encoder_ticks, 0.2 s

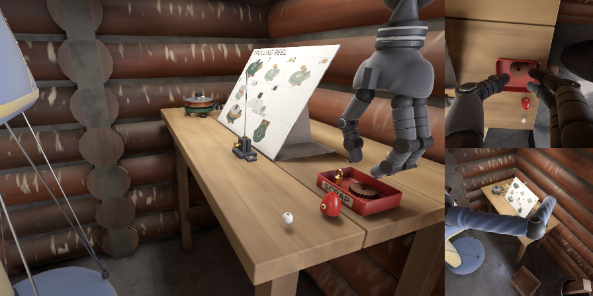R joints 114 55 -129 90 -72 14 -145, 791 -536 914, 0 0 -100, -4 -100 0, 35, tips 0 -29 176, 15 28 178, -15 28 178. Torso joints 667. Base. Camera 404 -792 1083, 36 86 -36, 92 -38 0
3350,2669,585,3073,1234,2203,402,35,0,-29,176,15,28,178,-15,28,178,667,0,0,2048

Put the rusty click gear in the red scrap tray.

3377,2691,593,3117,1230,2164,422,62,0,-46,176,15,45,178,-15,45,178,667,0,0,2048
